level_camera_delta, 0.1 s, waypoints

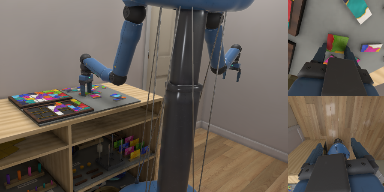R 682 401 1816, 0 100 0, 80 0 -60, 94. L -355 503 1579, 0 100 0, 39 0 92, 60. Base. Camera 532, 2 30 95, 100 -6 0

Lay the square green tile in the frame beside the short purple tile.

R500501500500500500500 L501497499500500500493 B500500500
